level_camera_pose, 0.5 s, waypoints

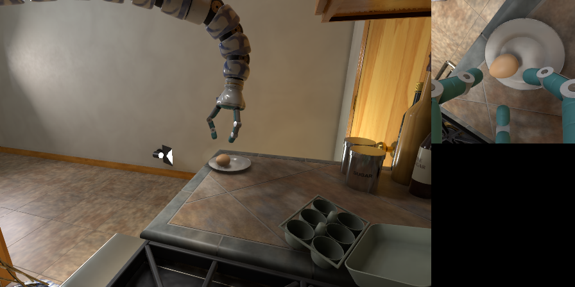R 32 218 740, -16 96 -22, 98 14 -10, 54, tips 0 -35 147, 30 17 147, -30 17 146. Camera 318, 0 31 95, 100 1 0
R508554435484596478598514490054t500500500i500500500m500500500

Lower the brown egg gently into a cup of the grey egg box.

R506565435500588453598489481054
